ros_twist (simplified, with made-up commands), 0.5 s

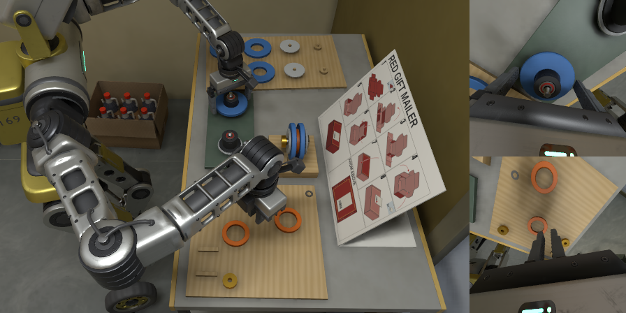R 401 -407 142, 0 0 -100, 39 -92 0, 14. L 471 25 45, 0 0 -100, -97 -24 0, 110. Base. Camera 234 -788 909, 17 57 -80, 96 -29 0

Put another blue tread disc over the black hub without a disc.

right_twist: {linear: {x: 0.000, y: 0.000, z: 0.000}, angular: {x: 0.00, y: 0.00, z: 0.00}}
right_gripper: {position: 0.014}
left_twist: {linear: {x: 0.008, y: 0.032, z: 0.090}, angular: {x: 0.00, y: 0.00, z: 0.07}}
left_gripper: {position: 0.110}
cmd_vel: {linear: {x: 0.000, y: 0.000}, angular: {z: 0.000}}
